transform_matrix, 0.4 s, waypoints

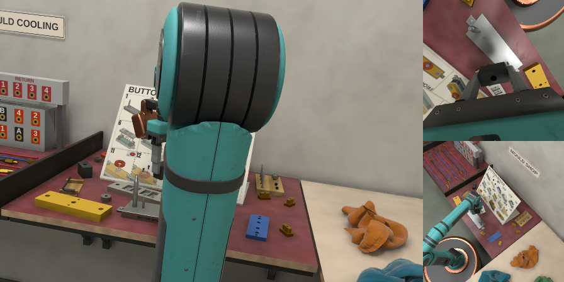R 393 250 131, 0 0 -100, -98 19 0, 58. Base. Camera -396 -253 444, 87 42 -24, 46 -88 11
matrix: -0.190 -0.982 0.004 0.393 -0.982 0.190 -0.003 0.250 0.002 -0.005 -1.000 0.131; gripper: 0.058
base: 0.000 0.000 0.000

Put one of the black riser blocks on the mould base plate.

matrix: 0.315 -0.949 0.003 0.347 -0.949 -0.315 0.004 0.301 -0.003 -0.004 -1.000 0.146; gripper: 0.048
